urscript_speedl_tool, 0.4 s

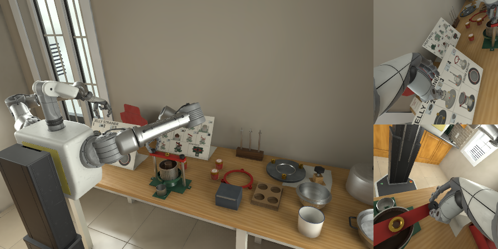R -246 775 1331, 0 100 0, -97 0 -22, 15, tips 16 33 133, 31 67 136, 0 61 134, -11 46 60. L -600 652 1601, 0 100 0, -91 0 -42, 42, tips 14 -22 134, 25 -80 135, 7 -80 135, -11 -43 71. Base. Camera 995, -3 43 90, 100 6 0

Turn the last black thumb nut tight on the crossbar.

speedl(in_tool([0.001, 0.002, 0.000, 0.02, 0.01, 0.71]), a=5) # right
rq_move(255) # right
set_thumb([-0.004, -0.003, 0.002]) # right
set_index([-0.002, -0.004, -0.002]) # right
set_middle([0.000, 0.000, 0.000]) # right
set_ring([0.000, 0.000, 0.000]) # right
speedl(in_tool([-0.002, 0.001, 0.001, 0.00, 0.00, 0.00]), a=5) # left
rq_move(152) # left
set_thumb([0.000, 0.000, 0.000]) # left
set_index([0.000, 0.000, 0.000]) # left
set_middle([0.000, 0.000, 0.000]) # left
set_ring([0.000, 0.000, 0.000]) # left
set_base([0.000, 0.000, -0.003])
